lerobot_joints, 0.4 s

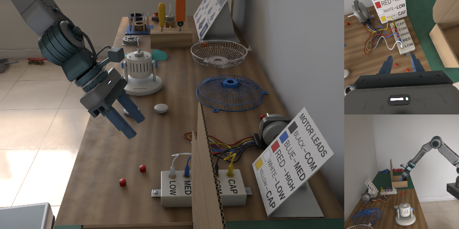R joints 9 38 -27 102 -98 -18 -78, 637 -302 169, 57 -23 -79, -37 -93 0, 50. Torso joints 542. Camera 629 -919 589, 13 83 -54, 99 -15 -1
{"j1.pos": 9.3, "j2.pos": 38.4, "j3.pos": -26.7, "j4.pos": 102.2, "j5.pos": -97.7, "j6.pos": -18.4, "j7.pos": -78.3, "grip.pos": 46, "t1.pos": 541.6}

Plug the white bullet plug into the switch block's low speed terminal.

{"j1.pos": 3.3, "j2.pos": 38.1, "j3.pos": -35.5, "j4.pos": 100.3, "j5.pos": -113.6, "j6.pos": -25.5, "j7.pos": -60.7, "grip.pos": 46, "t1.pos": 542.2}
